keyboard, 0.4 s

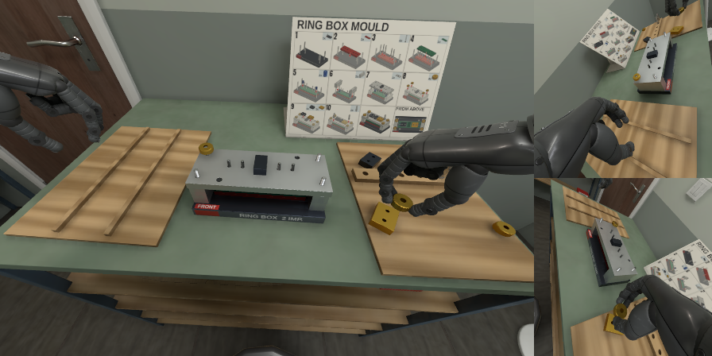R 207 223 170, 1 100 -1, -66 1 75, 21, tips 15 29 124, 23 64 125, 6 65 125, -10 42 56, -22 42 51. L -307 185 257, 1 100 1, -75 1 -66, 34, tips 15 -23 124, 24 -71 125, 6 -71 125, -10 -40 66, -22 -39 60. Base. Head -4 30. Camera 336, 2 73 69, 100 -2 0

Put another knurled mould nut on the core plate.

R> a89 r10 w19 x15
